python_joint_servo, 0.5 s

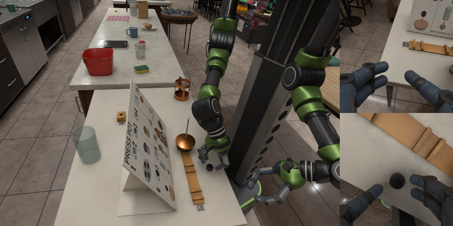R joints -45 21 56 40 -63 102, 406 196 46, 0 -1 -100, 31 -95 1, 40, tips 0 -29 145, 12 28 146, -12 28 146. L joints 63 -10 85 54 -110 -6, 376 370 91, 80 -19 -57, -24 -97 0, 24, tips 0 21 146, 12 -20 147, -12 -20 146. Torso joints 831. Base. Camera 791 506 642, -40 -68 -62, -88 48 5
right.servo_j([-0.789, 0.363, 0.974, 0.698, -1.097, 1.789])
right.gripper.move(0.040)
right.move_thumb(0.000, -0.029, 0.145)
right.move_index(0.012, 0.028, 0.146)
right.move_middle(-0.012, 0.028, 0.146)
left.servo_j([1.096, -0.174, 1.476, 0.943, -1.921, -0.101])
left.gripper.move(0.024)
left.move_thumb(0.000, 0.021, 0.146)
left.move_index(0.012, -0.020, 0.147)
left.move_middle(-0.012, -0.020, 0.146)
torso.move(0.831)
base.move(0.000, 0.000, 0.000)

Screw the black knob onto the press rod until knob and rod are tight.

right.servo_j([-0.789, 0.386, 0.861, 0.734, -1.003, 1.744])
right.move_middle(-0.012, 0.028, 0.147)
